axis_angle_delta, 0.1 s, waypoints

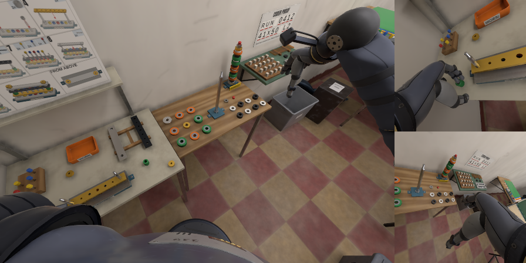R 599 -197 1188, 0 0 -100, 100 0 0, 96, tips 15 -12 123, 21 106 124, 4 106 125, -13 107 122, -28 104 102. L 87 513 862, 0 -1 -100, -41 -91 1, 36, tips 15 -21 124, 23 -72 125, 7 -72 125, -10 -40 66, -21 -39 59. Base. Camera 121 13 1520, 57 10 -82, 18 -98 0

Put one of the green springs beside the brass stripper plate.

right position: 0.0 0.0 0.0
left position: -0.7 4.4 -1.6; rotation: 0.10 0.00 0.99 6.4; gripper: 3.6; thumb: 0.0 0.0 -0.1; index: 0.0 0.0 0.0; middle: 0.0 -0.1 0.0; ring: 0.0 0.0 0.0; little: 0.0 0.0 0.0
base: -0.1 0.0 0.0
